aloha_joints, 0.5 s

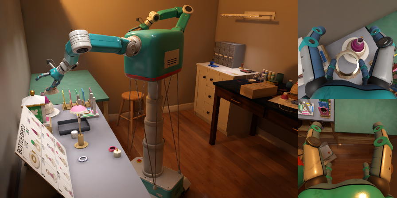R joints -2 124 37 144 -62 40 -34, 309 -188 464, 49 48 -73, 35 -87 -34, 126, tips 0 -73 123, 72 0 123, 0 72 123, -72 0 123. L joints 9 103 -36 123 24 -49 -127, 428 557 237, 69 35 -63, 72 -42 55, 102, tips 0 66 123, 65 0 123, 0 -50 126, -51 0 125. Torso joints 544. Base. Camera -896 1397 664, 53 -78 -34, -83 -56 1
[0.154, 1.792, -0.626, 2.152, 0.411, -0.851, -2.214, 0.81, 0.000, 0.066, 0.123, 0.065, 0.000, 0.123, 0.000, -0.050, 0.126, -0.051, 0.000, 0.125, -0.040, 2.163, 0.650, 2.507, -1.082, 0.692, -0.594, 1.00, 0.000, -0.073, 0.123, 0.072, 0.000, 0.123, 0.000, 0.072, 0.123, -0.072, 0.000, 0.123, 0.544, 0.000, 0.000, 0.000]

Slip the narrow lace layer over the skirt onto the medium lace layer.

[0.458, 1.471, -0.702, 1.817, 0.580, -0.847, -2.666, 0.70, 0.000, 0.066, 0.123, 0.065, 0.000, 0.123, -0.001, -0.046, 0.126, -0.047, -0.001, 0.125, -0.038, 2.161, 0.650, 2.508, -1.083, 0.694, -0.592, 1.00, 0.000, -0.073, 0.123, 0.072, 0.000, 0.123, 0.000, 0.072, 0.123, -0.072, 0.000, 0.123, 0.544, 0.000, 0.000, 0.000]
